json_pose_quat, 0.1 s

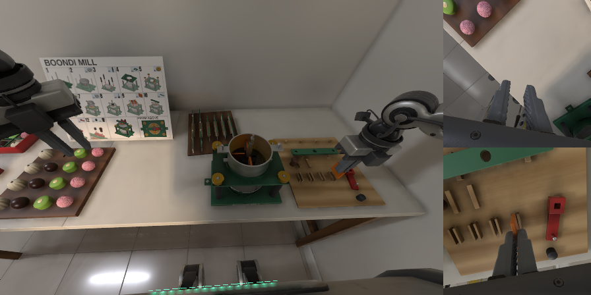R 341 -382 917, 0 0 -100, -3 -100 0, 4. L 341 290 1061, 1 0 -100, 57 -82 0, 20. Base. Camera 118 -5 1295, 66 -4 -75, -6 -100 0
{"right": {"position": [0.341, -0.382, 0.917], "rotation": [0.002, -1.000, 0.015, 0.000], "gripper": 0.004}, "left": {"position": [0.341, 0.290, 1.061], "rotation": [0.001, 0.954, 0.300, 0.003], "gripper": 0.020}, "base": [0.000, 0.000, 0.000]}

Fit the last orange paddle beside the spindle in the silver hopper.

{"right": {"position": [0.342, -0.367, 0.957], "rotation": [0.002, -0.998, 0.058, 0.000], "gripper": 0.000}}
